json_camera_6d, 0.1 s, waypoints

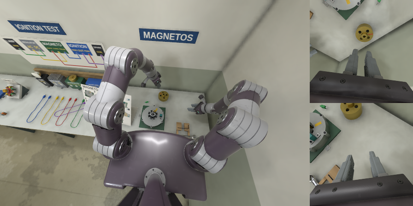R 297 37 847, -43 1 90, 72 -59 35, 40. L 23 -141 792, 29 31 91, -52 -74 42, 20. Base. Camera 1688, 0 -50 -87
{"right": {"position": [0.297, 0.037, 0.847], "rotation": [-0.537, -0.806, -0.251, 0.724, -0.592, 0.353], "gripper": 0.040}, "left": {"position": [0.023, -0.141, 0.792], "rotation": [-0.802, 0.595, 0.056, -0.523, -0.743, 0.418], "gripper": 0.020}, "base": [0.000, 0.000, 0.000]}

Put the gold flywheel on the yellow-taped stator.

{"right": {"position": [0.297, 0.037, 0.848], "rotation": [-0.541, -0.804, -0.246, 0.722, -0.594, 0.355], "gripper": 0.040}, "left": {"position": [0.030, -0.144, 0.795], "rotation": [-0.764, 0.645, 0.018, -0.583, -0.703, 0.408], "gripper": 0.020}, "base": [0.000, 0.000, 0.000]}
